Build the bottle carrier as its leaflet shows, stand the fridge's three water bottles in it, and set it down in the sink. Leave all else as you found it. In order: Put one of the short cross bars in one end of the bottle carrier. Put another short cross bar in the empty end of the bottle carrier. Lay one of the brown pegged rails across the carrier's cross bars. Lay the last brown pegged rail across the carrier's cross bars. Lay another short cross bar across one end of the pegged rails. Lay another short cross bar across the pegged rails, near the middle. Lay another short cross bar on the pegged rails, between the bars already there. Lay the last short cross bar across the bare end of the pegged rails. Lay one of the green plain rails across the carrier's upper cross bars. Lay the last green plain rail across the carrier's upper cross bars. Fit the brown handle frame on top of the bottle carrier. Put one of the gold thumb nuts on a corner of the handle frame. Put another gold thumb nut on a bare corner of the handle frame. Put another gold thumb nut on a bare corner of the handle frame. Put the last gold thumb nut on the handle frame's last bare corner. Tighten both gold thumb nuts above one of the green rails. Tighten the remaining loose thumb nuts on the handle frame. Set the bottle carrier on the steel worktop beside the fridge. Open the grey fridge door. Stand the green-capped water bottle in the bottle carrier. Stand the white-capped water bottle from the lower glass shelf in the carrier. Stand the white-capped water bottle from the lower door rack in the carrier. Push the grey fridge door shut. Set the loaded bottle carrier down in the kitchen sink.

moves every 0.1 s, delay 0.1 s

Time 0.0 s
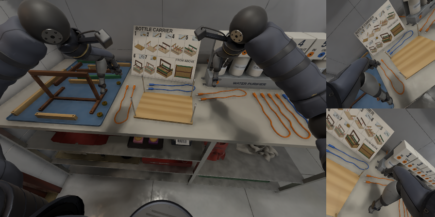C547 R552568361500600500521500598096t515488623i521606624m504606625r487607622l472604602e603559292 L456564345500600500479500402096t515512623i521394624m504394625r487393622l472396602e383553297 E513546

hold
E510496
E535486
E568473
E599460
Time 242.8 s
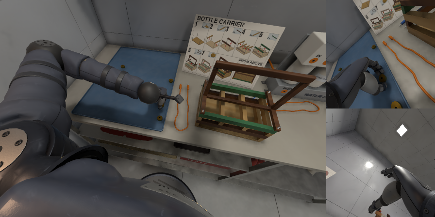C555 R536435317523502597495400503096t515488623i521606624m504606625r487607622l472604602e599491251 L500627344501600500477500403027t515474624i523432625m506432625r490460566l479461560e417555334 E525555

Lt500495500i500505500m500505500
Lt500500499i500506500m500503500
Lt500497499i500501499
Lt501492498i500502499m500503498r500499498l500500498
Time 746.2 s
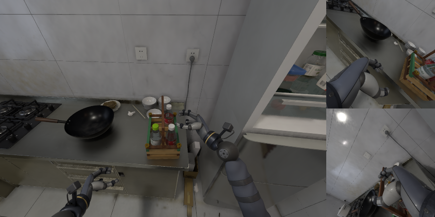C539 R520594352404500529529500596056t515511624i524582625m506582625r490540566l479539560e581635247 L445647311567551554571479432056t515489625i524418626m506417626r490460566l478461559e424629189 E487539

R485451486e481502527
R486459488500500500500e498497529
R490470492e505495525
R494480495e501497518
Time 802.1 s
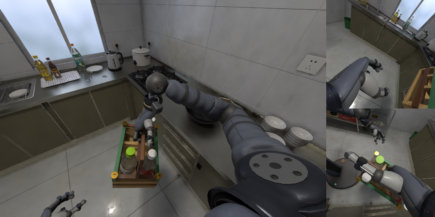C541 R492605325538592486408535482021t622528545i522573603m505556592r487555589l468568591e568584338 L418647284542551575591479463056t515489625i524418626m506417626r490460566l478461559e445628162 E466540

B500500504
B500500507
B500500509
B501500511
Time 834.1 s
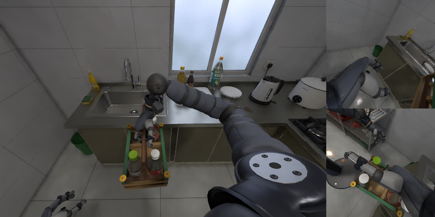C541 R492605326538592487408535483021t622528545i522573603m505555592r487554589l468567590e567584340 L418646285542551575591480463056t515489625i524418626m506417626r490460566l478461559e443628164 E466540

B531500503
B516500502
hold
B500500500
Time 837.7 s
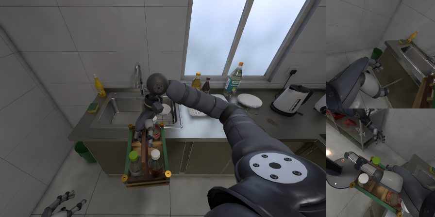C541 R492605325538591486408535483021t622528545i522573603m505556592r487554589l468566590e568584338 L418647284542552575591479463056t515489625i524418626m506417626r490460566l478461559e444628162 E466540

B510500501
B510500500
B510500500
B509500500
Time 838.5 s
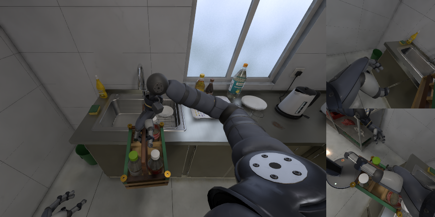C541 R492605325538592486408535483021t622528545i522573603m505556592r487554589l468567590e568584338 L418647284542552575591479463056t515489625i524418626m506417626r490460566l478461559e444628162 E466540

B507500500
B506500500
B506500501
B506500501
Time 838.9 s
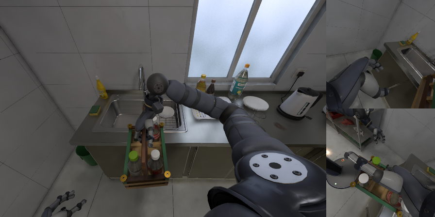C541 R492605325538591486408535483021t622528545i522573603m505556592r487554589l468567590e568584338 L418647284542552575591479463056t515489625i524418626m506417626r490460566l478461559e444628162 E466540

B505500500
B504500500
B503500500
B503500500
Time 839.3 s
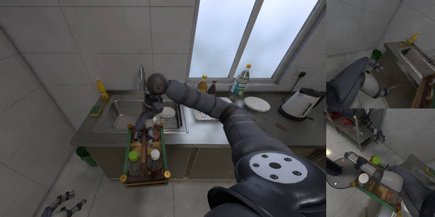C541 R492605325538592486408535482021t622528545i522573603m505556592r487554589l468567590e568584338 L418647284542552575591479463056t515489625i524418626m506417626r490460566l478461559e444628162 E466540

hold
B502500500
hold
B502500500
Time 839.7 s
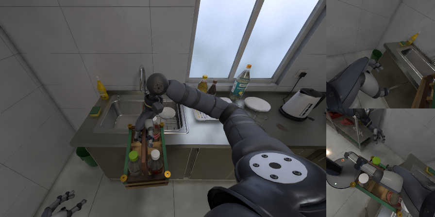C541 R492605325538591486408535483021t622528545i522573603m505556592r487554589l468567590e568584338 L418647284542552575591479463056t515489625i524418626m506417626r490460566l478461559e444628162 E466540

B511500501
B525500502
B535500503
B533500503
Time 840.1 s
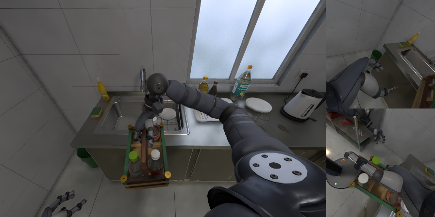C541 R492605326538592487408535482021t622528545i522572603m505555592r487554589l468567590e567584340 L417646285542551575591480463056t515489625i524418626m506417626r490460566l478461559e443628164 E466540

B521500502
hold
B501500500
hold
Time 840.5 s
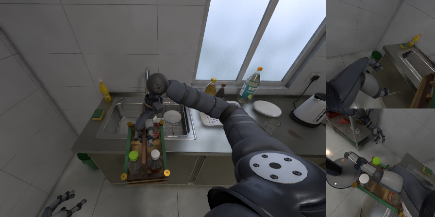C541 R493606324538591485408536483022t622528545i522574605m505556592r487554588l468566589e570584334 L419647283542552574591478463056t515489625i524418626m506417626r490460566l478461559e446628158 E466540

B502500500
B504500500
B506500500
B507500500
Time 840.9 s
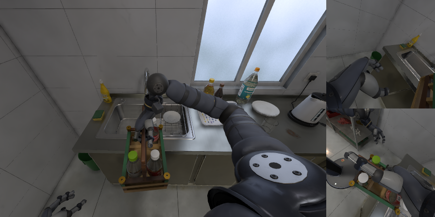C541 R492605325538592486408535482020t622528545i522571602m505555591r487554589l468568591e568584339 L418646285542551575591479463056t515489625i524418626m506417626r490460566l478461559e444628163 E466540

B507500500
B508500501
B508500501
B509500501
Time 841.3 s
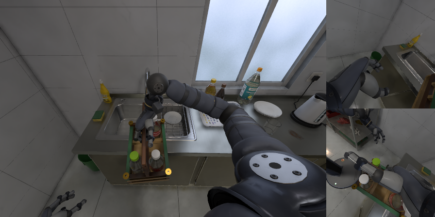C541 R492605326538592486408535483022t622528545i522574604m505556592r487554588l468565589e568584338 L418646284542552575591479463056t515489625i524418626m506417626r490460566l478461559e443628162 E466540

B510500501
B510500501
B510500500
B511500500
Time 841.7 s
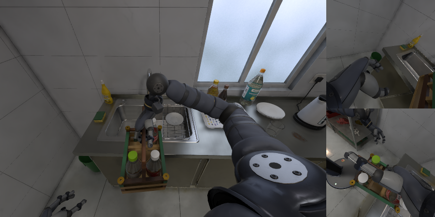C541 R492605325538591486408535482020t622528545i522572602m505555592r487554589l468568591e568584338 L418647284542552575591479463056t515489625i524418626m506417626r490460566l478461559e444628162 E466540

B511500501
B511500501
B511500501
B511500501
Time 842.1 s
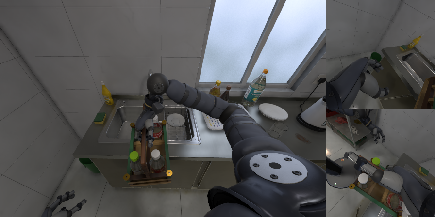C541 R492605325538592486408536483021t622528545i522573603m505556592r487554588l468566589e568584337 L418647284542552575591479463056t515489625i524418626m506417626r490460566l478461559e444628161 E466540

B510500501
B510500501
B510500500
B509500500
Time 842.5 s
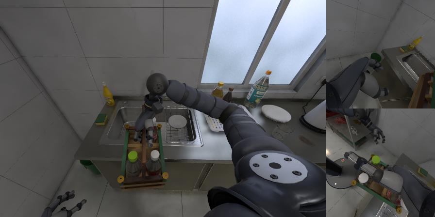C541 R492605325538592486408535482021t622528545i522573603m505556592r487554589l468567590e568584338 L418647284542552575591479463056t515489625i524418626m506417626r490460566l478461559e444628162 E466540

B508500500
B508500501
B507500501
B506500501
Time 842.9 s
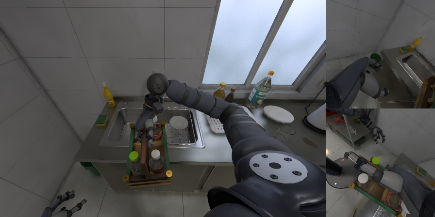C541 R492605325538592486408536483021t622528545i522573603m505556592r487554588l468566590e568584338 L418646284542552575591479463056t515489625i524418626m506417626r490460566l478461559e444628162 E466540

B505500500
B504500500
B503500500
hold
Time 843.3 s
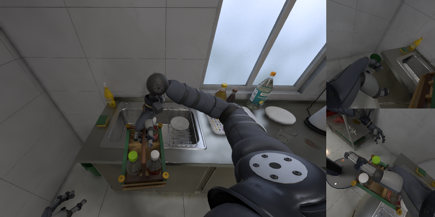C541 R492605325538592486408535482021t622528545i522573603m505556592r487554589l468567590e568584338 L418647284542552575591479463056t515489625i524418626m506417626r490460566l478461559e444628162 E466540

hold
hold
B501500500
hold
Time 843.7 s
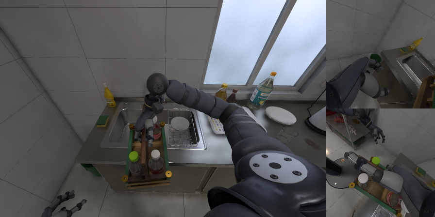C541 R492605325538592486408535483021t622528545i522573603m505556592r487554589l468566590e568584338 L418646284542552575591479463056t515489625i524418626m506417626r490460566l478461559e444628162 E466540

B502500500
hold
B502500500
B502500500
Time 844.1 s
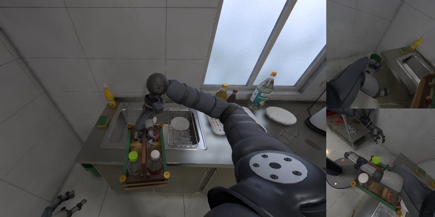C541 R492605325538592486408535483021t622528545i522573603m505556592r487554589l468567590e568584338 L418647284542552575591479463056t515489625i524418626m506417626r490460566l478461559e444628162 E466540

B503500500
B503500501
B503500501
B504500501
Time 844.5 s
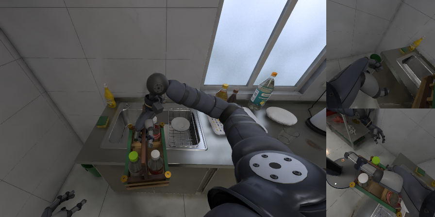C541 R492605325538592486408535483021t622528545i522573603m505556592r487554589l468567590e568584338 L418646284542552575591479463056t515489625i524418626m506417626r490460566l478461559e444628162 E466540

B504500500
B504500500
B504500500
B505500500
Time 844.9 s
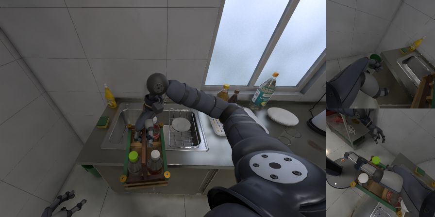C541 R492605325538592486408535483021t622528545i522573603m505556592r487554589l468567590e568584338 L418647284542552575591479463056t515489625i524418626m506417626r490460566l478461559e444628162 E466540

B505500500
B505500500
B505500501
B505500501
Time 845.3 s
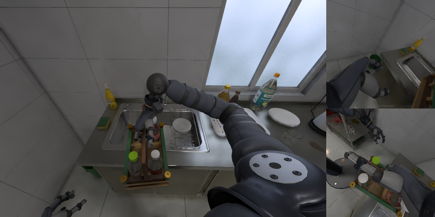C541 R492605325538592486408535483021t622528545i522573603m505556592r487554589l468567590e568584338 L418647284542552575591479463056t515489625i524418626m506417626r490460566l478461559e444628162 E466540

B505500501
B506500500
B506500500
B506500500
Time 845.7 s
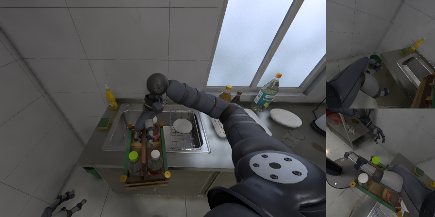C541 R492605325538592486408535483021t622528545i522573603m505556592r487554589l468567590e568584338 L418646284542552575591479463056t515489625i524418626m506417626r490460566l478461559e444628162 E466540

B505500500
B505500500
B506500501
B506500501
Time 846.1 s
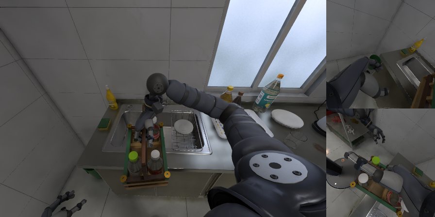C541 R492605325538592486408535483021t622528545i522573603m505556592r487554589l468567590e568584338 L418647284542552575591479463056t515489625i524418626m506417626r490460566l478461559e444628162 E466540

B505500501
B505500500
B505500500
B505500500
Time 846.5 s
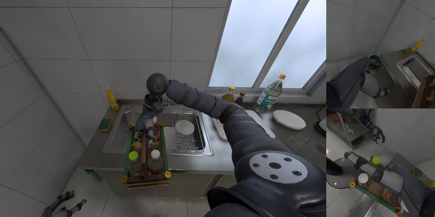C541 R492605325538591486408536483021t622528545i522573603m505556592r487554589l468566590e568584338 L418647284542552575591479463056t515489625i524418626m506417626r490460566l478461559e444628162 E466540

B505500500
B505500500
B504500500
B504500501
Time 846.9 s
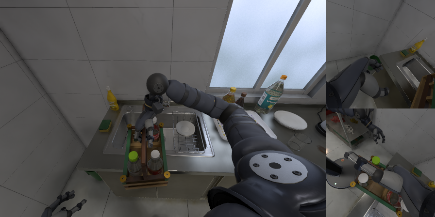C541 R492605325538592486408535483021t622528545i522573603m505556592r487554589l468567590e568584338 L418647284542552575591479463056t515489625i524418626m506417626r490460566l478461559e444628162 E466540

B504500501
B504500501
hold
B503500500
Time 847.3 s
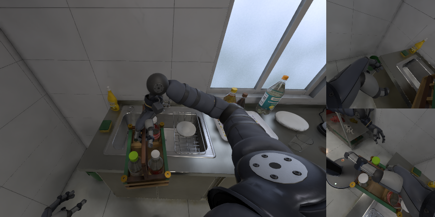C541 R492605325538592486408535483021t622528545i522573603m505556592r487554589l468566590e568584338 L418646284542552575591479463056t515489625i524418626m506417626r490460566l478461559e444628162 E466540

hold
B502500500
B502500500
hold
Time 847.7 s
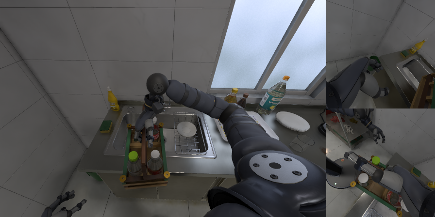C541 R492605325538592486408535483021t622528545i522573603m505556592r487554589l468567590e568584338 L418647284542552575591479463056t515489625i524418626m506417626r490460566l478461559e444628162 E466540

hold
hold
B501500500
B508500500
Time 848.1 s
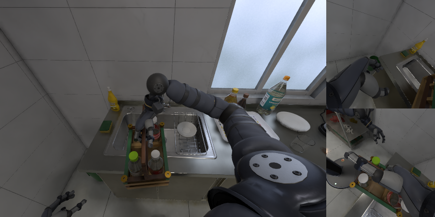C541 R492605325538591486408535483021t622528545i522573603m505556592r487554589l468566590e568584338 L418647284542552575591479463056t515489625i524418626m506417626r490460566l478461559e444628162 E466540

B519500501
B528500502
B526500502
B514500502
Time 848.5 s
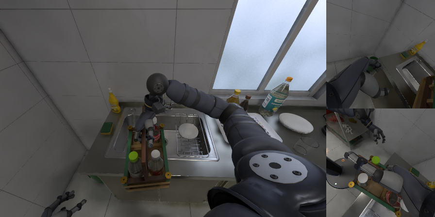C541 R492605325538592486408535482020t622528545i522572602m505555592r487554589l468567590e567584339 L418646285542551575591480463056t515489625i524418626m506417626r490460566l478461559e443628163 E466540

hold
hold
hold
hold
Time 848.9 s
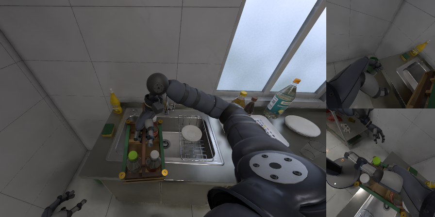C541 R492605325538592486408536483023t622528545i522575605m505556592r487554588l468565589e568584337 L418647284542552574591479463056t515489625i524418626m506417626r490460566l478461559e444628161 E466540

hold
hold
hold
hold
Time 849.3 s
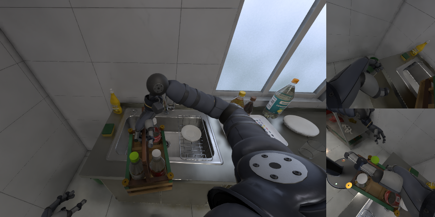C541 R493605325538591485408536482020t622528545i522571602m505555591r487554589l468567591e568584337 L418647284542552575591479463056t515489625i524418626m506417626r490460566l478461559e444628161 E466540

hold
hold
R500499497500500500500
hold
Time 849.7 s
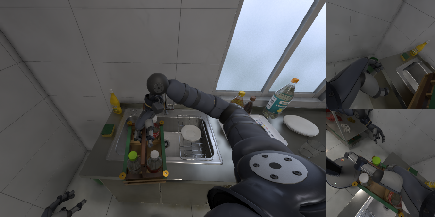C541 R492605325538592487408535483022t622528545i522574604m505556592r487554588l468566589e568584338 L418647284542552575591479463056t515489625i524418626m506417626r490460566l478461559e444628162 E466540

hold
hold
hold
hold
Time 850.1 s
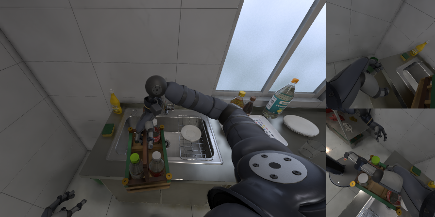C541 R493607325541590485410539482021t622528545i522573603m505556592r487554589l468567590e567585338 L418646284542552575591479463056t515489625i524418626m506417626r490460566l478461559e444628162 E466540

hold
hold
hold
hold
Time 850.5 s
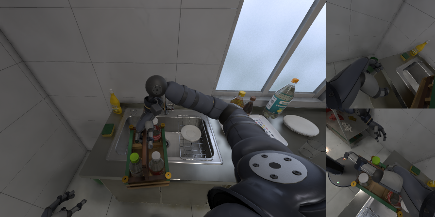C541 R493607325541590485409539483021t622528545i522573604m505556592r487554588l468566590e568585338 L418647284542552575591479463056t515489625i524418626m506417626r490460566l478461559e444628162 E466540

hold
hold
hold
hold
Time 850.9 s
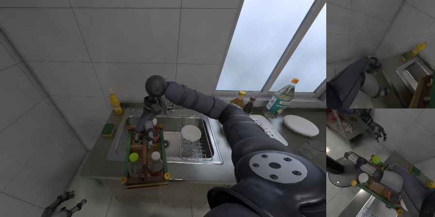C541 R493607325541590485409538482022t622528545i522573604m505556592r487554589l468567590e568585338 L418647284542552575591479463056t515489625i524418626m506417626r490460566l478461559e444628162 E466540

hold
hold
hold
hold
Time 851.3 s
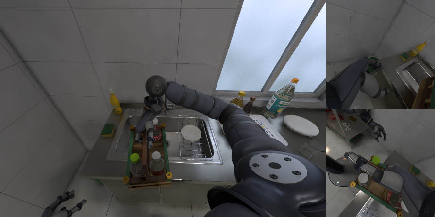C541 R493607325541590485409539483021t622528545i522573603m505556592r487554588l468566590e568585338 L418646284542552575591479463056t515489625i524418626m506417626r490460566l478461559e444628162 E466540

hold
hold
hold
hold
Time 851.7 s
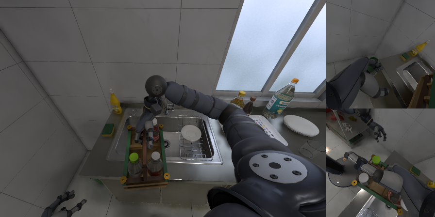C541 R493607325541590485409538482022t622528545i522574604m505556592r487554589l468567590e568585338 L418647284542552575591479463056t515489625i524418626m506417626r490460566l478461559e444628162 E466540

hold
hold
hold
hold
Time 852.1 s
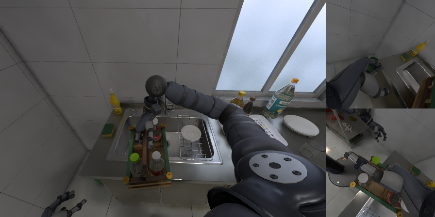C541 R493607325541590485409539483021t622528545i522573603m505556592r487554589l468566590e568585338 L418646284542552575591479463056t515489625i524418626m506417626r490460566l478461559e444628162 E466540

hold
hold
hold
hold
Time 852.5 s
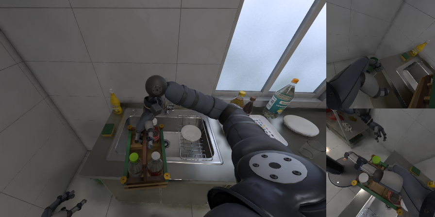C541 R493607325541590485409538482022t622528545i522573604m505556592r487554589l468567590e568585338 L418647284542552575591479463056t515489625i524418626m506417626r490460566l478461559e444628162 E466540

hold
hold
hold
hold
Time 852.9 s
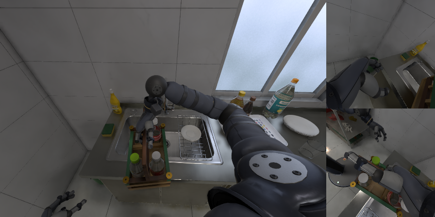C541 R493607325541590485409539483021t622528545i522573603m505556592r487554589l468566590e568585338 L418646284542552575591479463056t515489625i524418626m506417626r490460566l478461559e444628162 E466540

hold
hold
hold
hold
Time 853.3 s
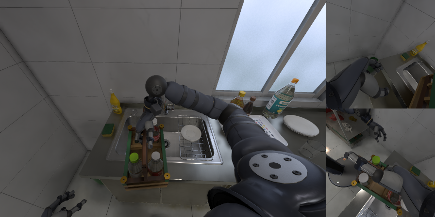C541 R493607325541590485409538482022t622528545i522573604m505556592r487554589l468567590e568585338 L418647284542552575591479463056t515489625i524418626m506417626r490460566l478461559e444628162 E466540

hold
hold
hold
hold
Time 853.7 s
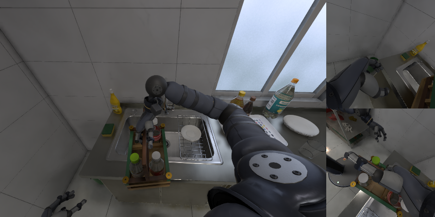C541 R493607325541590485409539482021t622528545i522573603m505556592r487554589l468566590e568585338 L418646284542552575591479463056t515489625i524418626m506417626r490460566l478461559e444628162 E466540

hold
hold
hold
hold
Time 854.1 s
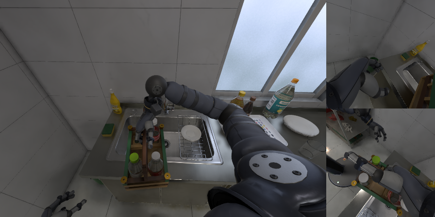C541 R493607325541590485409538482022t622528545i522573604m505556592r487554589l468567590e568585338 L418647284542552575591479463056t515489625i524418626m506417626r490460566l478461559e444628162 E466540

hold
hold
hold
R497490499501502504500
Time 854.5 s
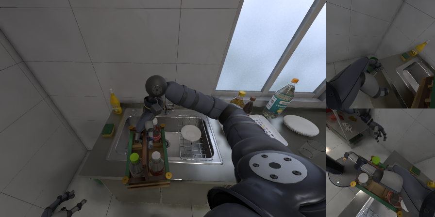C541 R493607325541590485409539482021t622528545i522573603m505556592r487554589l468566590e568585338 L418646284542552575591479463056t515489625i524418626m506417626r490460566l478461559e444628162 E466540

R496490499501505504500
R495491500502509504500
R493491502502513505500
R492491503502518505500
